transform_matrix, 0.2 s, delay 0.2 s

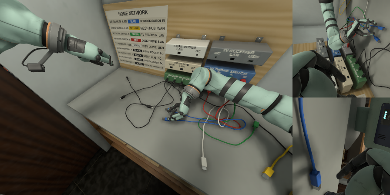R 510 30 47, -8 73 -68, -99 -10 0, 16, tips 13 20 104, 13 60 105, 6 36 62. L 514 264 271, 66 2 -75, -3 100 -1, 15, tips 13 -20 104, 13 -59 105, 5 -36 62. Base. Head 17 27. Camera 246 28 414, 66 25 -70, 27 -96 -9
right matrix: 0.070 -0.995 -0.077 0.510 -0.679 -0.104 0.727 0.030 -0.731 0.001 -0.682 0.047; gripper: 0.016; thumb: 0.013 0.020 0.104; index: 0.013 0.060 0.105; middle: 0.006 0.036 0.062
left matrix: -0.748 -0.035 0.663 0.514 -0.031 0.999 0.017 0.264 -0.664 -0.008 -0.748 0.271; gripper: 0.015; thumb: 0.013 -0.020 0.104; index: 0.013 -0.059 0.105; middle: 0.005 -0.036 0.062
base: 0.000 0.000 0.000
head: 0.291 0.476

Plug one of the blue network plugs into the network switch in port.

right matrix: 0.071 -0.995 -0.075 0.509 -0.680 -0.103 0.726 0.029 -0.730 -0.001 -0.684 0.041; middle: 0.006 0.037 0.061
left matrix: -0.748 -0.035 0.663 0.514 -0.031 0.999 0.017 0.264 -0.663 -0.008 -0.748 0.271; thumb: 0.013 -0.019 0.104; index: 0.012 -0.059 0.105; middle: 0.005 -0.036 0.063
